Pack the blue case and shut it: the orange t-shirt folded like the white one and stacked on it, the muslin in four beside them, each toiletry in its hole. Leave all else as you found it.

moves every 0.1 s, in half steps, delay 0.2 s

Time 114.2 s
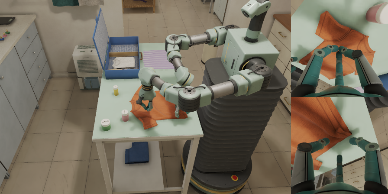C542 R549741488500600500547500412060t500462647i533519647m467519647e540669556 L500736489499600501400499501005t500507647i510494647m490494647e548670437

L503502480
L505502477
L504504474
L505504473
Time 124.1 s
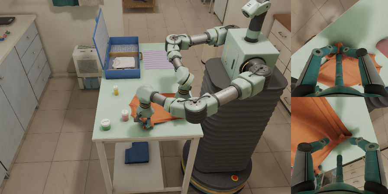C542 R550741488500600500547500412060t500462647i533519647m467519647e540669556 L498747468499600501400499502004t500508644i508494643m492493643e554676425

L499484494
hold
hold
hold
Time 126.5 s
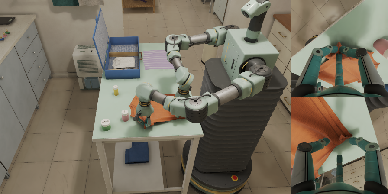C542 R549741488500600500547500412060t500462647i533519647m467519647e540669557 L497743467500600501400500501003t500508644i508494643m492494642e554673424

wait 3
L495476492
L492476483
L497476482
L507476488t500475482
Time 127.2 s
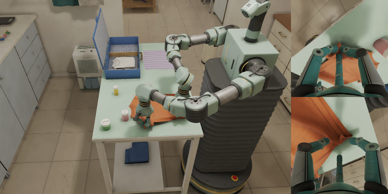C542 R549741488500600500547500412060t500462647i533519647m467519647e540669557 L497742466500600501400500502003t500509644i508494644m492494642e554673424

L515476498
L517476506m528517476
L516476512
L513478517
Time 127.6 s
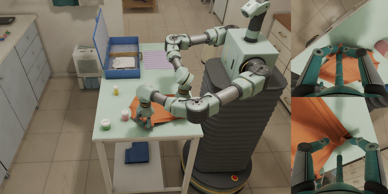C542 R549741488500600500547500412060t500462647i533519647m467519647e540669557 L498742465500600501400500502003t500509644i508495644m492494643e555672422

L509478515t500474482i470518472
Lm528517475
hold
Lt500473481
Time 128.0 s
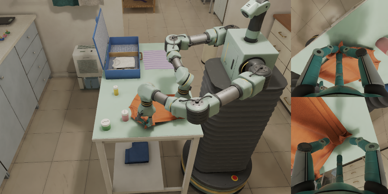C542 R549741488500600500547500412060t500462647i533519647m467519647e540669556 L500742466500600501400500502003t500510645i508495644m493495643e555672422

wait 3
L501480513
L497480520
L491480522
L485480521
L482474514
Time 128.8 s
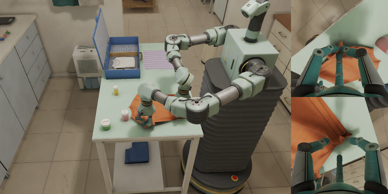C542 R549741488500600500547500412060t500462647i533519647m467519647e540669557 L500742467500600501400500502003t500510645i508495644m493495643e555672423

L480470506
L479470499
L483472494i469518471
L486474496t500473481
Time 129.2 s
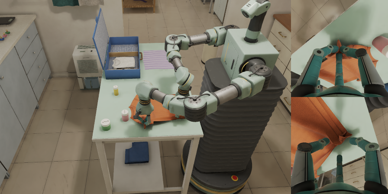C542 R549741488500600500547500412060t500462647i533519647m467519647e540669557 L497742469500600501400500501003t500509645i509495645m493494643e553672426

L489474498
Lm528518474
Lm528519474
Li469520470
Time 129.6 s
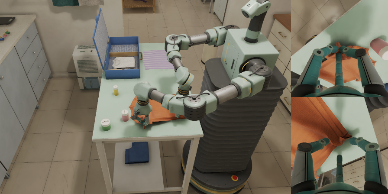C542 R549741488500600500547500412060t500462647i533519647m467519647e540669557 L495741467501600501400501501003t500508645i508494645m493494643e552672427

hold
L496474500
L496474491
L500474486
L504474482
L506474490t500473480
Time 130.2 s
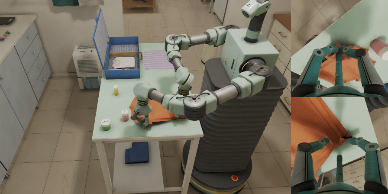C542 R549741488500600500547500412060t500462647i533519647m467519647e540669557 L495741467501600501400501501003t500508645i508494645m493493643e553672426

L509472501
L506470509
L504468509
hold
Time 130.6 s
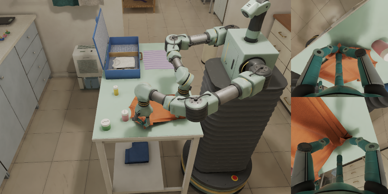C542 R549741488500600500547500412060t500462647i533519647m467519647e540669557 L497741465501600501400501502003t500508645i508494645m493494643e554672424

hold
hold
hold
hold
L497480505
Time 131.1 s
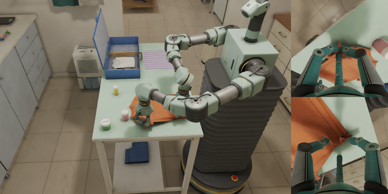C542 R549741488500600500547500412060t500462647i533519647m467519647e540669557 L497741466501600501400501502003t500509646i509494645m493494643e554671424

L499488509
L498498515
L499508521
L499516525e490532524
L501522529e488534528
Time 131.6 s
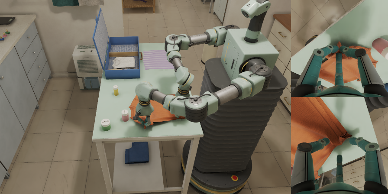C542 R550741488500600500547500412060t500462647i533519647m467519647e540669557 L497742467500600501400500501003t500509645i508494645m493494643e554672424

L503526530e486534529
L504526531e486526529
L503524530e491522525
L504518528e489516526
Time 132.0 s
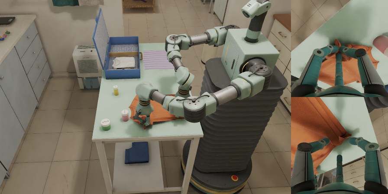C542 R550741488500600500547500412060t500462647i533519647m467519647e540669557 L497746471500600501400500502003t500508645i508494645m493494643e552676427

Le492512521
L504504512
hold
hold
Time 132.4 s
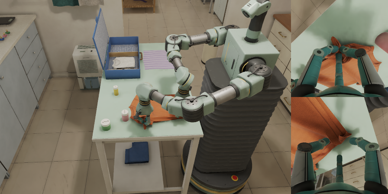C542 R550741488500600500547500412060t500462647i533519647m467519647e540669556 L497749475500600500400500501003t500508645i509494645m493494643e551679430

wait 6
L503496507
L503496511
L503496514
L502496515
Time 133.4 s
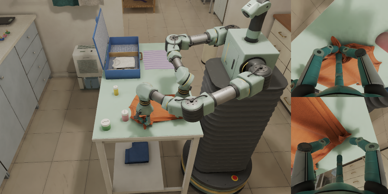C542 R550741488500600500547500412060t500462647i533519647m467519647e540669557 L497749475499600500400499501003t500509645i509494645m493494643e551679431

L503496518
L503496518
hold
hold
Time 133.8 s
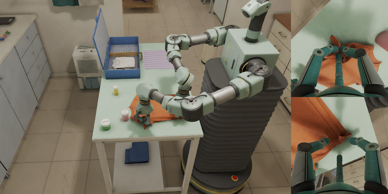C542 R550741488500600500547500412060t500462647i533519647m467519647e540669557 L497749476499600500400499501003t500509645i509494645m493494643e551679431

hold
L503494514
L504494517
L503494521
L504494524
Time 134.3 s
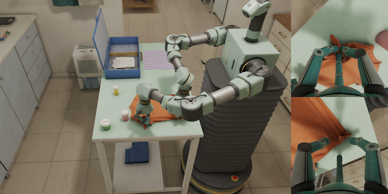C542 R550741488500600500547500412060t500462647i533519647m467519647e540669557 L497749477499600500400499501003t500509645i509494645m493494643e551679432

L504494524
L504494524
L504492524
hold
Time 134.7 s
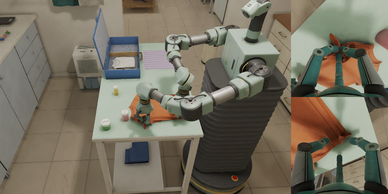C542 R550741488500600500547500412060t500462647i533519647m467519647e540669557 L497750478499600500400499501003t500509645i509495645m494494643e550679433

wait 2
L504492524
L505492526
L504492531
L505492534
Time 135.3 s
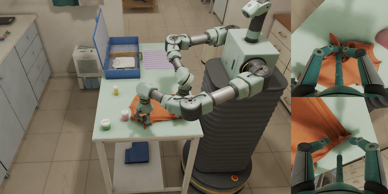C542 R550741488500600500547500412060t500462647i533519647m467519647e540669557 L497750478499600499400499500003t500509645i509495645m494494643e550679433

L504492535i467518470
L505492534
hold
L503492530
